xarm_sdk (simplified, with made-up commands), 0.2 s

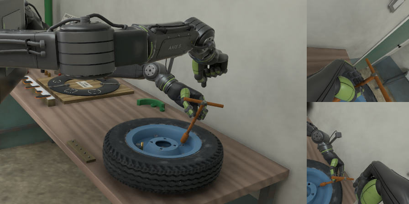R 607 -22 309, 15 27 -95, 47 83 31, 0, tips 21 44 81, 18 48 125, 6 44 75, -10 40 66, -22 39 60. L 617 70 184, 9 -93 -34, -95 -19 24, 7, tips 15 -34 124, 24 -56 125, 6 -57 125, -10 -43 56, -22 -42 51. Base. Camera 381 -992 607, 9 93 -34, 100 -7 7
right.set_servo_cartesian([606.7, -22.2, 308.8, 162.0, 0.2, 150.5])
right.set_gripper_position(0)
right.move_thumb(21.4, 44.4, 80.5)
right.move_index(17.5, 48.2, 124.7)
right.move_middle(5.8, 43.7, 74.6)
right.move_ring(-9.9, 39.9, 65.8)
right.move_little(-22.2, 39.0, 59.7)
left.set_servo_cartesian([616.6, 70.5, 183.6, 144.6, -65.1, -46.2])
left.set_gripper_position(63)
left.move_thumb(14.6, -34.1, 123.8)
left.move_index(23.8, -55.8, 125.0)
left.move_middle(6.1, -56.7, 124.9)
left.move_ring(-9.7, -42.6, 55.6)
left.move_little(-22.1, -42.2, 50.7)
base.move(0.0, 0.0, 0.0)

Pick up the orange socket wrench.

right.set_servo_cartesian([606.5, -21.9, 308.8, 162.0, 0.2, 150.5])
right.move_thumb(21.9, 44.1, 80.6)
right.move_index(17.0, 48.3, 124.4)
right.move_middle(5.7, 43.3, 75.0)
right.move_ring(-9.5, 40.1, 65.9)
right.move_little(-22.1, 39.1, 59.5)
left.set_servo_cartesian([607.3, 81.4, 186.0, 142.4, -72.7, -44.2])
left.set_gripper_position(0)
left.move_thumb(17.7, -49.2, 118.8)
left.move_index(21.6, -47.4, 121.5)
left.move_middle(5.6, -48.8, 121.0)
left.move_ring(-9.8, -42.7, 55.3)
left.move_little(-21.6, -41.8, 50.9)
base.move(-0.1, 0.1, 0.0)
